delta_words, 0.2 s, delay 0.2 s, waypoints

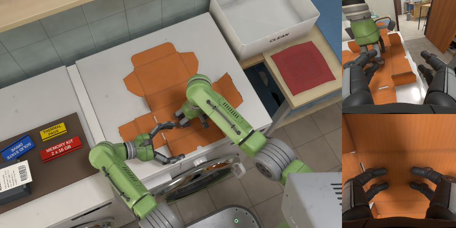R 88 1274 492, -1 100 1, -91 -1 -41, 45, tips 18 -31 131, 18 31 131, -18 31 131, -18 -31 130. L 18 1198 375, 91 31 28, 24 14 -96, 95, tips 18 55 147, 18 -56 147, -18 -56 147, -18 56 147. Base. Camera 1274, 0 93 37, 100 0 0

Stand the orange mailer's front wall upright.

R right 2 down 15 near 3 tipnear 1 open 1t500498503i500498501m500499500r500498504 L left 1 down 20 away 1 tipaway 0 close 14t500496500i500507500m500508500r500493500 B500500500
